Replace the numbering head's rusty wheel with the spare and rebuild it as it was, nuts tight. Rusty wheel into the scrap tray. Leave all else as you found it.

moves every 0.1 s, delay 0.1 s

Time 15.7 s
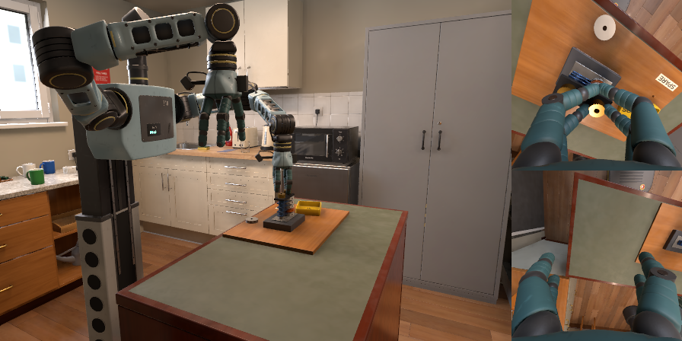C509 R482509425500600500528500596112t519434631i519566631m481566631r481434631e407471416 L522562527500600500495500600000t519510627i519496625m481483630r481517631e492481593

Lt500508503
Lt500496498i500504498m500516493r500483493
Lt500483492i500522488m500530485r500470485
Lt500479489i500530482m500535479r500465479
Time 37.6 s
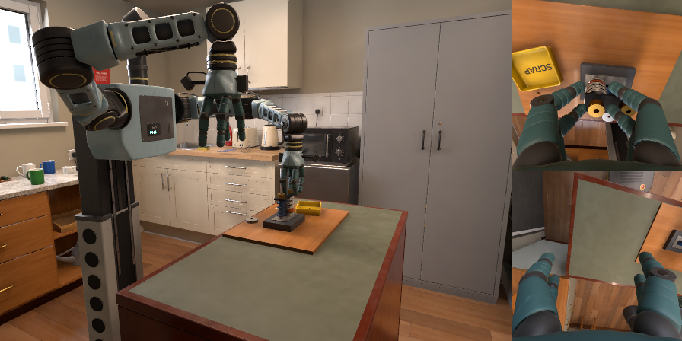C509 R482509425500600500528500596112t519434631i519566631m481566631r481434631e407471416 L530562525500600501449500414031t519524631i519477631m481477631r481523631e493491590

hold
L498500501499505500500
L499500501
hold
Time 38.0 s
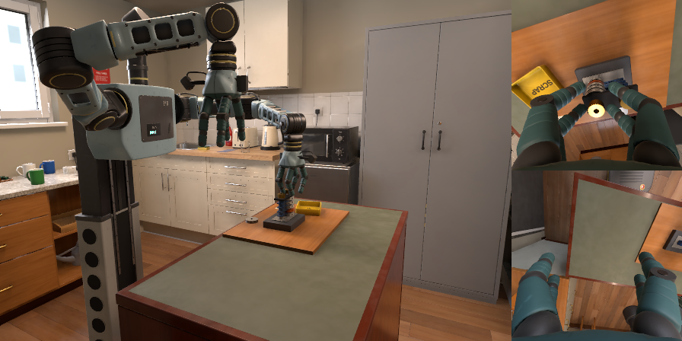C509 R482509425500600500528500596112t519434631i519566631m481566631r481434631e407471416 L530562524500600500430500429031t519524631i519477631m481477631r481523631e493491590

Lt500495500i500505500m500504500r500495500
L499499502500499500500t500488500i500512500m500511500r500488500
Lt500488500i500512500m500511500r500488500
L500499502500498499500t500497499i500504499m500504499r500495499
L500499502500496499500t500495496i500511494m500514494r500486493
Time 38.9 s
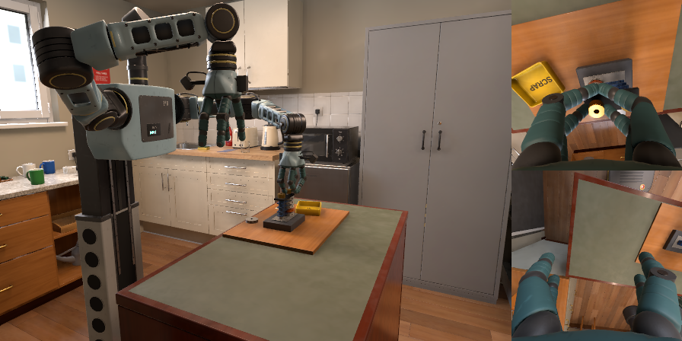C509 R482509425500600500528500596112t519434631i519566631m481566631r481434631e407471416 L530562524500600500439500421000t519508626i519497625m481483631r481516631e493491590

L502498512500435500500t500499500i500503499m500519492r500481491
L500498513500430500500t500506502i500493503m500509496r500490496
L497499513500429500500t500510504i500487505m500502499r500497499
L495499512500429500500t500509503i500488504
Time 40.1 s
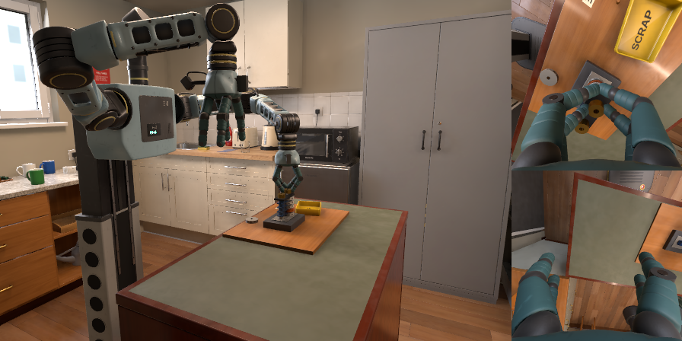C509 R482509425500600500528500596112t519434631i519566631m481566631r481434631e408471416 L526562532500600500599500512000t519508627i519497624m481483630r481516631e492485598

L490499494500428500500m500503499
L492499492500429500500t500498499i500502499m500515494r500485494
L494499491500429500500t500485493i500521489m500529486r500472486
L496499490500431500500t500479489i500529482m500535479r500465479
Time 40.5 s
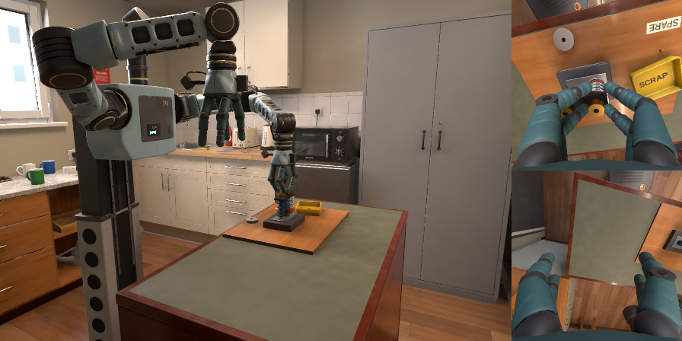C509 R482509425500600500528500596112t519434631i519566631m481566631r481434631e408471416 L523561530500600500557500582014t519517630i519486629m481482631r481517631e492483597

L498499493499449500500t500485492i500523486m500534480e500495489
L499499497499472500500t500494497i500510494m500528486r500472485
Lt500500501i500501500m500519492r500480491
L499499501t500507503i500492504m500509497r500490497
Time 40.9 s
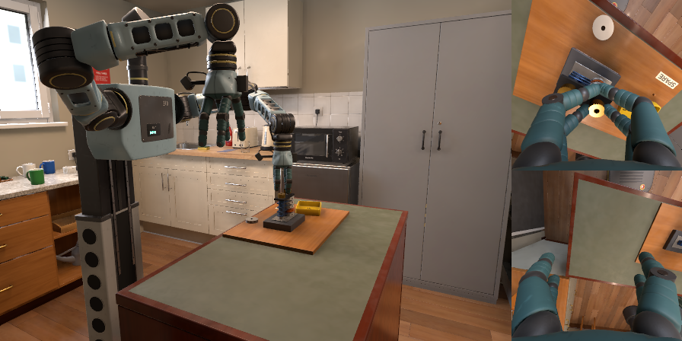C509 R482509425500600500528500596112t519434631i519566631m481566631r481434631e408471416 L522562527500600500497500600000t519508626i519498624m481484630r481516630e492481594

Lt500511504i500485506m500502499r500497499
Lt500509503i500487505
Lt500496498i500504498m500516494r500483493
Lt500483492i500522487m500529485r500470484
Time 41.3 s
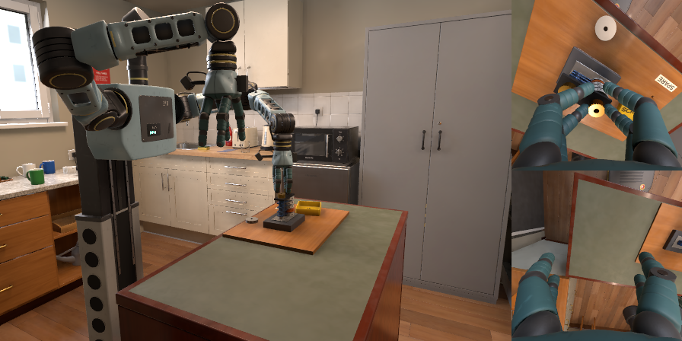C509 R482509425500600500528500596112t519434631i519566631m481566631r481434631e408471416 L522561527500600500495500600016t519518630i519486629m481482631r481518631e492481594

Lt500479489i500529482m500535480r500465479
Lt500486493i500520487m500532482r500468481
L499499501500501500500t500499500i500504498m500519491r500481491
L499499502500507500500t500512505i500485506m500501499r500499499
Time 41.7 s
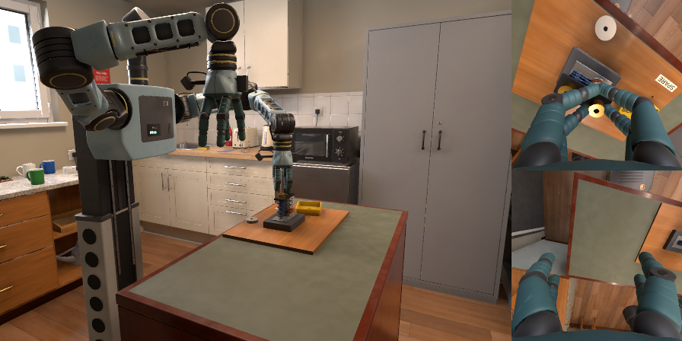C509 R482509425500600500528500596112t519434631i519566631m481566631r481434631e408471416 L522562527500600500496500600000t519508626i519497623m481483630r481516630e492481594

L499499504500519500500t500518506i500477508m500494501r500507501
L500499507500535500500t500516504m500493501r500507501
L501499510500551500500t500509501i500486503m500493501r500507500
L503500511500562500500t500502500i500495501m500496500r500503500
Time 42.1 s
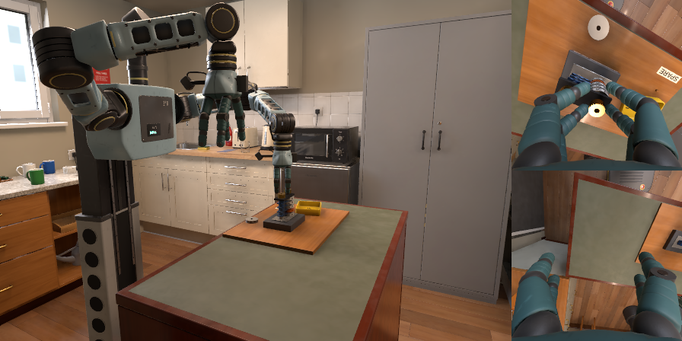C509 R482509425500600500528500596112t519434631i519566631m481566631r481434631e408471416 L522561528500600500521500598030t519524631i519478631m481478631r481522631e492482595

L505500511500568500500m500499500
L507500509500570500500r500499500
L508500507500571500500t500499500
L510499505500570500500i500501500
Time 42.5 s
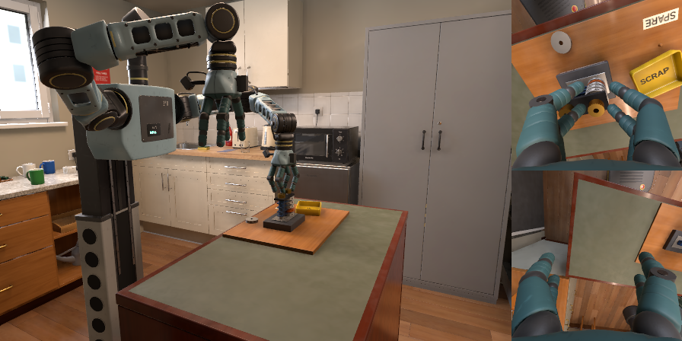C509 R482509425500600500528500596112t519434631i519566631m481566631r481434631e408471416 L524561531500600500578500563033t519525631i519475631m481476631r481524631e492484598

L511499503499570499500t500499500
L510499501499570499500e501505496
L509500499500571499500i500501500e501503492
L509499496500571500500
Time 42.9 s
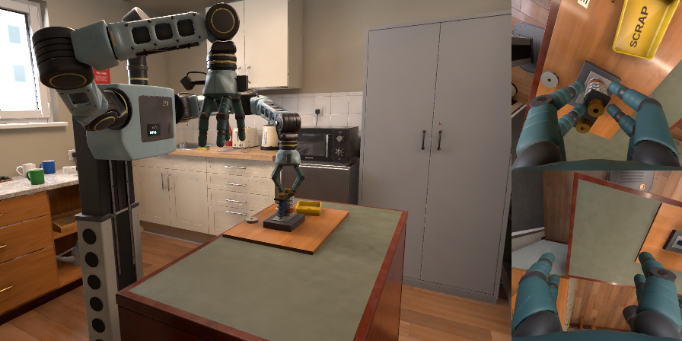C509 R482509425500600500528500596112t519434631i519566631m481566631r481434631e408471416 L527561532500600500599500486032t519524631i519476631m481476631r481523631e493487598

L508499494500571500500
L506500492500570500500
L504500491500570499500
L502500491499570499500
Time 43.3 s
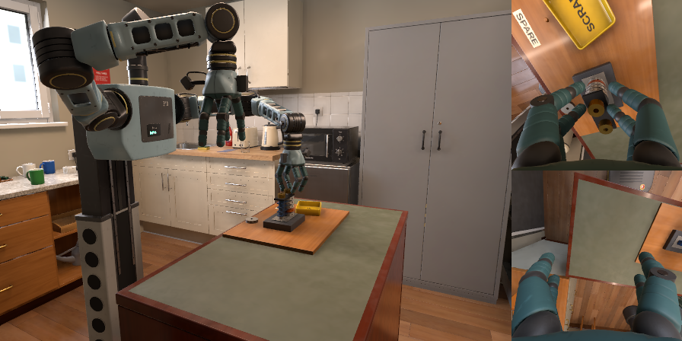C509 R482509425500600500528500596112t519434631i519566631m481566631r481434631e408471416 L530561530499600500556501417031t519524631i519477631m481476631r481523631e493488594

L500499490499571500500
L498500491499571500500
L496499491500571500500
L495500493500560499500
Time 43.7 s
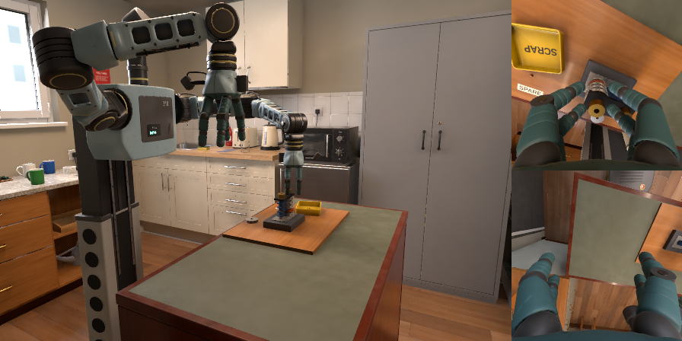C509 R482509425500600500528500596112t519434631i519566631m481566631r481434631e408471416 L531561526499600500467500406031t519524631i519477631m481476631r481523631e493491591

L496499496500538499500
hold
hold
hold
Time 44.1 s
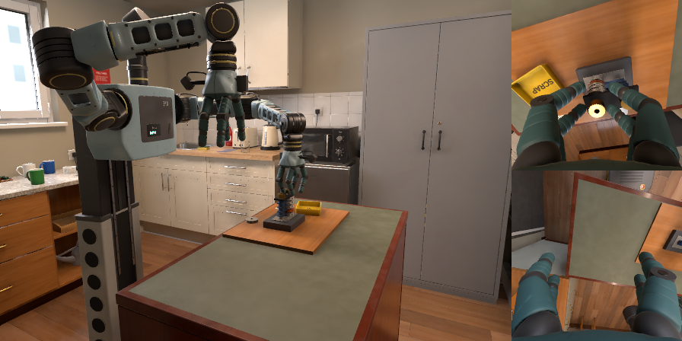C509 R482509425500600500528500596112t519434631i519566631m481566631r481434631e408471416 L530561524500600500431501428031t519524631i519477631m481476631r481523631e493491590

hold
L499500501t500489500i500511500m500510500r500490500
L499500501500499500500t500488500i500512500m500512500r500488500
L499500501500498500500t500489500i500512500m500512500r500488500
L500499502500496500500t500497498i500507497m500507497r500492497
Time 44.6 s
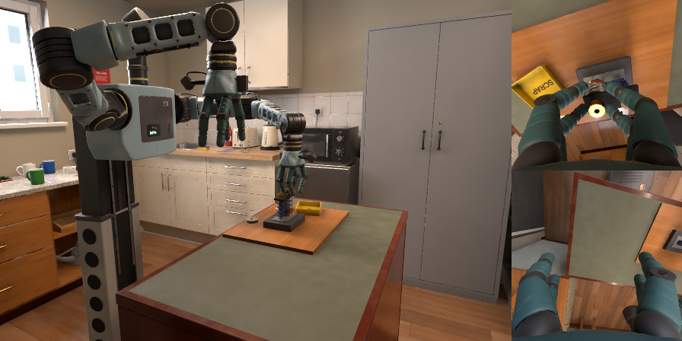C509 R482509425500600500528500596112t519434631i519566631m481566631r481434631e408471416 L530561524500600500430500428017t519516631i519483631m481482631r481518631e493491590

L500500503500488500500t500491494i500516491m500520490r500480490
L501500505500478500500t500484490i500526483m500532481r500468481
L502500507499460500500t500483490i500526482m500535478r500465478e500496502
L502499510499445500500t500490494i500517489m500531482r500469482
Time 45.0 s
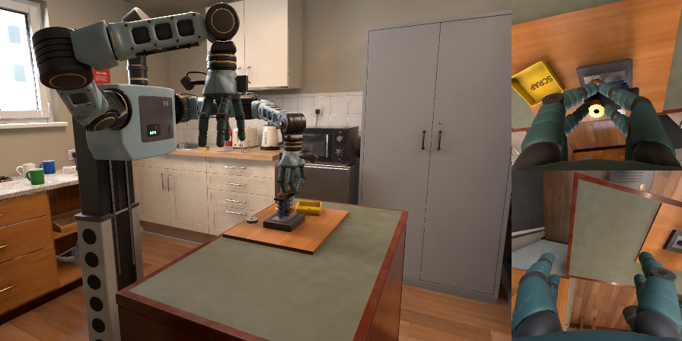C509 R482509425500600500528500596112t519434631i519566631m481566631r481434631e408471416 L530562524500600501439500420000t519508627i519496626m481483631r481517631e493491590

L501499512500434500500t500497498i500507496m500522489r500477489
L499499513500430500500t500503501i500498500m500513494r500487494
L497499512500429500500t500509504i500488504m500503499r500497499
L495499512500429500500t500509503i500488504m500502499
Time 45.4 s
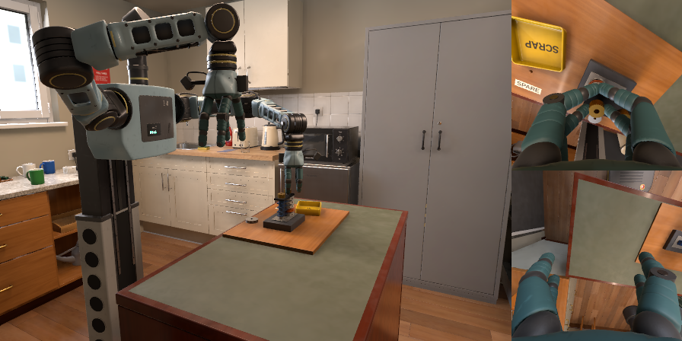C509 R482509425500600500528500596112t519434631i519566631m481566631r481434631e407471416 L531562527500600500504500400000t519509627i519496626m481483631r481517631e493490592

L493499511500429500500t500503501i500496502m500509497r500491497
L491499509500428500500t500489495i500514493m500523489r500477489e499493507
L489499507500428500500t500479490i500528483m500535480r500465480e499491505
L488499505500428500500i500526484m500534480r500465480
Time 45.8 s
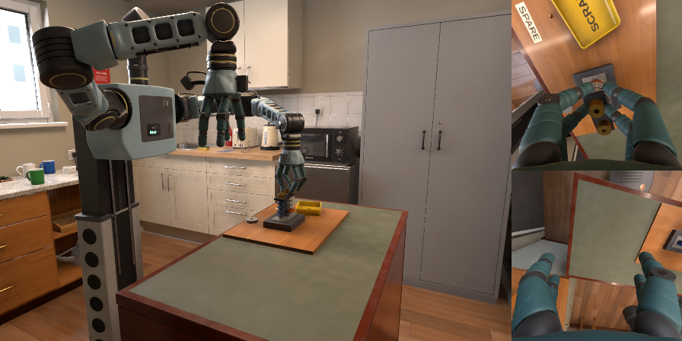C509 R482509425500600500528500596112t519434631i519566631m481566631r481434631e407471416 L529562531500600500577500436007t519513629i519490628m481483630r481517631e493488596

L488499503500429501500t500491495i500515491m500531483r500469483
L488498500500429501500t500497499i500506497m500522490r500477490
L488498498500429501500t500504501i500497501m500513495r500487495
L489499496500428500500t500510504i500487505m500503499r500497499
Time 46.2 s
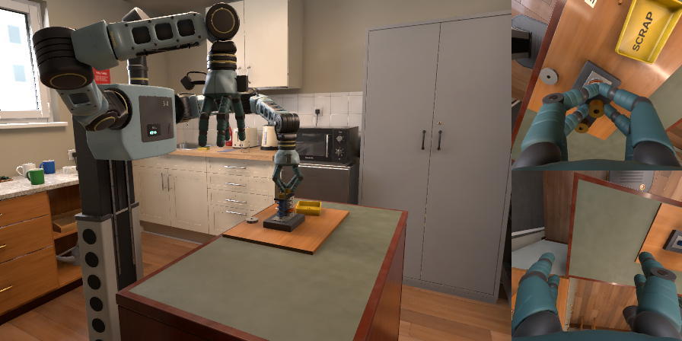C509 R482509425500600500528500596112t519434631i519566631m481566631r481434631e408471416 L526561532500600500599500514000t519508627i519497625m481483630r481516630e492485598

L491499494500428500500t500510503i500487505m500502499r500497499
L492499492500428500500t500503501i500495502m500509497r500491497e500494490
L494499491500429500500t499489495i500514492m500524489r500477489e500494488
L496499490500433500500t499479489i500529482m500535480r500466480e500494486
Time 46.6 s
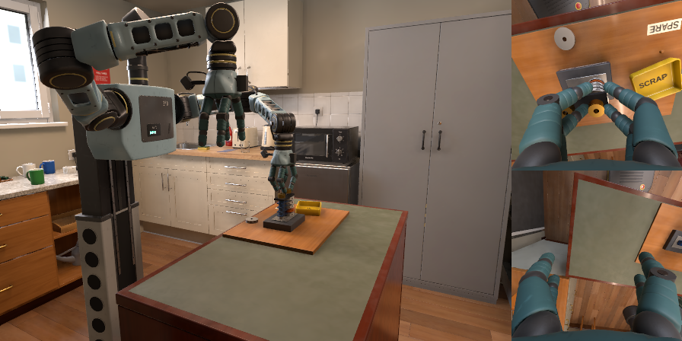C509 R482509425500600500528500596112t519434631i519566631m481566631r481434631e408471416 L523561530500600500556500583015t519517630i519486629m481482631r481517631e492483597

L498499493499452500500m500535480r500466480
L499499497499474500500t500491496i500514492m500531483r500469483
Lt500498500i500505498m500522490r500477489
Lt500504502i500496502m500513495r500486495
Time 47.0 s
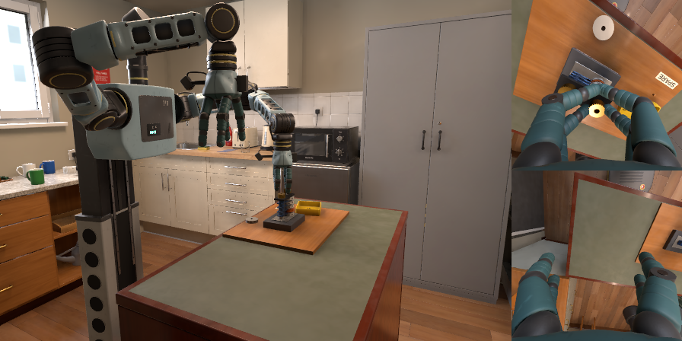C509 R482509425500600500528500596112t519434631i519566631m481566631r481434631e408471416 L522561527500600500496500600000t518508626i519497624m481484630r481517630e492482594

Lt500510504i500487505m500503499r500496499
Li500486505m500502499r500497499
Lt500502501i500496502m500510496r500489496
Lt500488495i500515493m500524489r500475489
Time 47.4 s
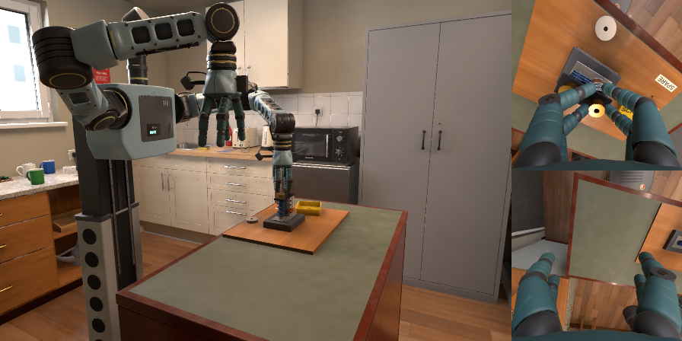C509 R482509425500600500528500596112t519434631i519566631m481566631r481434631e408471416 L522561527500600500495500600011t518516629i519489628m481482631r481518631e492482594

Lt500479489i500529483m500535480r500465480
Lt500485492i500522487m500530484r500470483
L499499501500502500500t500502500i500500499m500515493r500485493
L499499503500510500500t500514505i500483506m500499500r500501500
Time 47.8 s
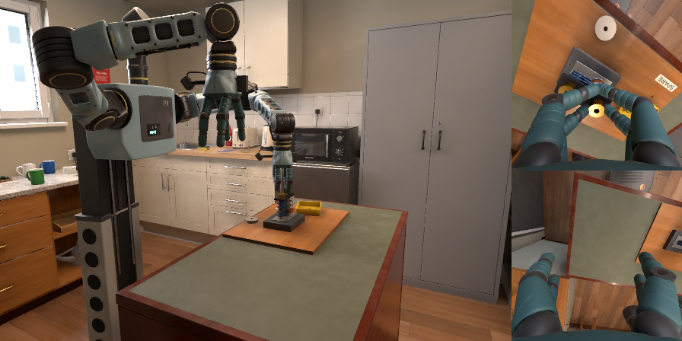C509 R482509425500600500528500596112t519434631i519566631m481566631r481434631e408471416 L522561527500600500496500600000t518507626i519497624m481484630r481516631e492482594

L499499505500522500500t500518505i500477507m500493501r500507501
L500499507500536500500t500514504i500480506m500493501r500507500
L501499509500547500500m500493501r500507501
L502500509500554500500i500496501m500497500r500503500
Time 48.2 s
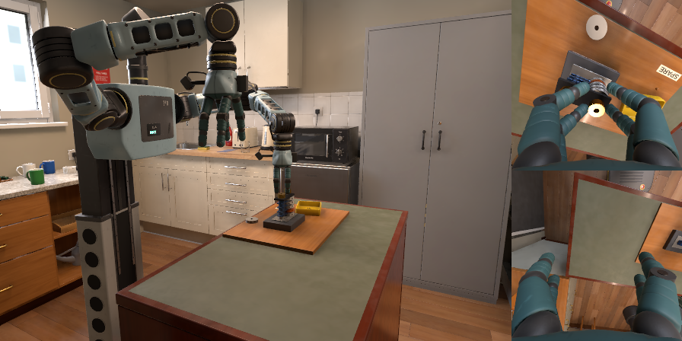C509 R482509425500600500528500596112t519434631i519566631m481566631r481434631e408471416 L522561528500600500516500599028t518523631i519480630m481479631r481521631e492482595

L504500509500556500500m500499500
L505500508500557500500t500499500m500501500r500499500
L506499507500557500500
L507499506500558500500
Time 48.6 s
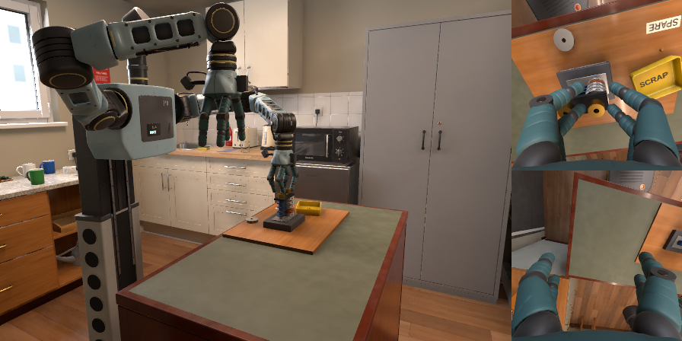C509 R482509425500600500528500596112t519434631i519566631m481566631r481434631e407471416 L523561531500600500572500569033t518525631i519476631m481476631r481524631e492484597

L508499504500558499500i500501500
L506500503499546500500
L503500502500528500500
hold
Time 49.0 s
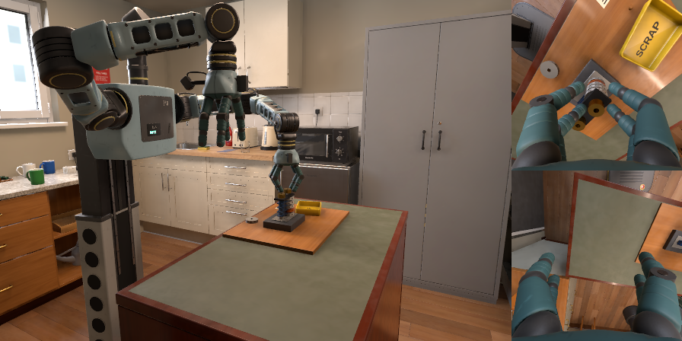C509 R482509425500600500528500596112t519434631i519566631m481566631r481434631e407471416 L526561532500600500599500511032t518524631i519476631m481477631r481523631e493486598

hold
hold
Lt500499500i500501500m500501500r500498500
Lt500488500i500512500m500512500r500488500
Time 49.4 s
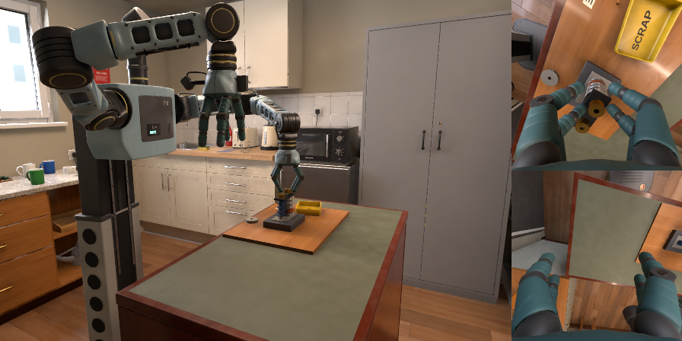C509 R482509425500600500528500596112t519434631i519566631m481566631r481434631e407471416 L526561532500600501600500501031t518524631i519476631m481477631r481523631e493486598

L499499501499499500500r500488500
L499499501499498500500t500491500i500509500m500509500r500492500
L499499501500495500500t500498498i500507497m500509496r500491496e500498497
L497500501500488500500t501492495i500516491m500522489r500478489e500497497
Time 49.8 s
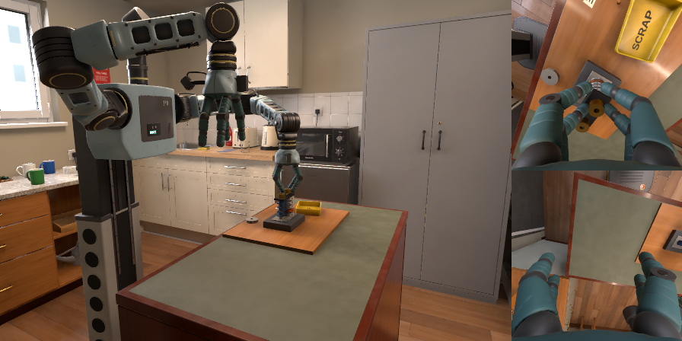C509 R482509425500600500528500596112t519434631i519566631m481566631r481434631e407471416 L526561532500600500600500502010t518513631i519487631m481482632r481518633e493486598

L496500500500478500500t501484490i500527483m500533480r500466480
L493499499500460500500t500483490i500526483m500536478r500465478
L491499497500444500500t500490494i500515490m500532481r500468481
L490499495500432499500t500497498i500506496m500523488r500477488
